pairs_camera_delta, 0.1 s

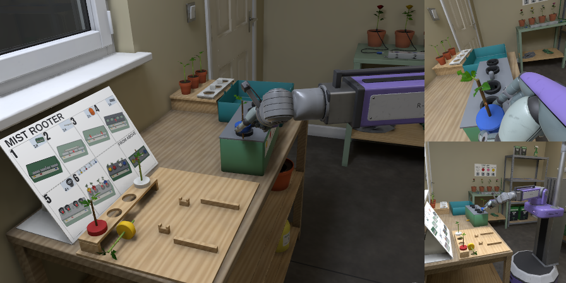R 93 -48 1070, -57 43 70, 59 -38 72, 20, tips 15 18 122, 15 74 123, 7 32 71, -8 28 65, -17 31 57. Camera 616, -5 -90 -44

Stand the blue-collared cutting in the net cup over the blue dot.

position x=+12 y=-44 z=+31 rotation rx=+0.3 ry=+0.8 rz=+0.8 grip=-15 thumb thumb_x=+1 thumb_y=+13 thumb_z=-3 index index_x=+1 index_y=-12 index_z=-1 middle middle_x=+0 middle_y=+0 middle_z=+0 ring ring_x=+0 ring_y=+0 ring_z=-1 little little_x=+1 little_y=+0 little_z=+1
